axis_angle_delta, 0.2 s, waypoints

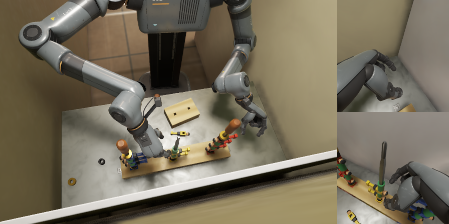R 584 -85 241, -17 37 -91, 98 19 -11, 26, tips 17 17 123, 26 75 125, 6 44 74, -13 41 66. L 543 279 167, 66 -16 -73, -9 -99 14, 29, tips 17 -15 123, 26 -78 125, 6 -43 75, -13 -40 66. Camera 770 -117 949, -40 8 -91, 10 99 4

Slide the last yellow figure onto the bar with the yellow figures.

right position: -2.2 -0.6 1.4; rotation: -0.26 -0.07 0.96 9.3; gripper: 2.7; thumb: 0.1 -0.1 0.0; index: 0.0 0.0 -0.1; middle: 0.0 0.0 0.0; ring: 0.0 0.0 0.1
left position: 0.0 0.0 0.0; rotation: -0.40 0.52 -0.76 0.2; thumb: 0.0 0.0 0.0; index: 0.0 0.1 0.0; middle: 0.0 0.0 0.0; ring: 0.0 0.0 0.0
